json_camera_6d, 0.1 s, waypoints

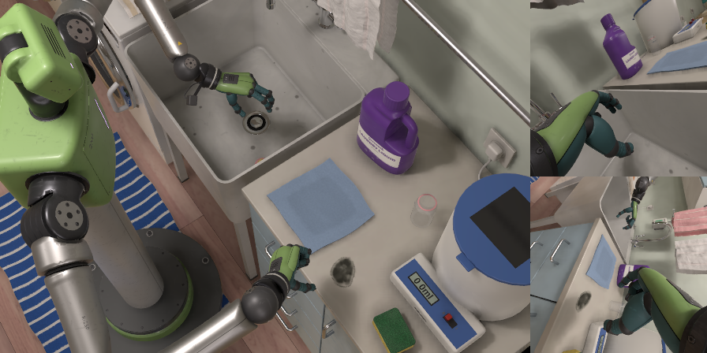R 91 206 1564, 69 20 70, -21 -87 45, 47, tips 15 4 124, 15 89 126, 7 43 74, -10 40 66, -21 39 60. L -26 -184 1924, 45 57 69, -89 19 42, 68, tips 15 -5 125, 24 -88 125, 7 -88 125, -10 -40 66, -22 -39 60. Camera 2510, -5 -45 -89
{"right": {"position": [0.091, 0.206, 1.564], "rotation": [-0.694, 0.457, 0.557, -0.208, -0.867, 0.452], "gripper": 0.047, "thumb": [0.015, 0.004, 0.124], "index": [0.015, 0.089, 0.126], "middle": [0.007, 0.043, 0.074], "ring": [-0.010, 0.040, 0.066], "little": [-0.021, 0.039, 0.060]}, "left": {"position": [-0.026, -0.184, 1.924], "rotation": [-0.110, 0.802, -0.587, -0.886, 0.189, 0.424], "gripper": 0.068, "thumb": [0.015, -0.005, 0.125], "index": [0.024, -0.088, 0.125], "middle": [0.007, -0.088, 0.125], "ring": [-0.010, -0.040, 0.066], "little": [-0.022, -0.039, 0.060]}}

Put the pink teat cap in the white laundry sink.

{"right": {"position": [0.092, 0.206, 1.564], "rotation": [-0.694, 0.457, 0.557, -0.207, -0.867, 0.453], "gripper": 0.048, "thumb": [0.015, 0.004, 0.124], "index": [0.015, 0.089, 0.126], "middle": [0.007, 0.044, 0.073], "ring": [-0.010, 0.040, 0.065], "little": [-0.021, 0.039, 0.060]}, "left": {"position": [-0.026, -0.193, 1.905], "rotation": [-0.120, 0.806, -0.580, -0.857, 0.211, 0.470], "gripper": 0.068, "thumb": [0.015, -0.005, 0.125], "index": [0.024, -0.088, 0.125], "middle": [0.006, -0.089, 0.125], "ring": [-0.010, -0.040, 0.066], "little": [-0.021, -0.040, 0.059]}}
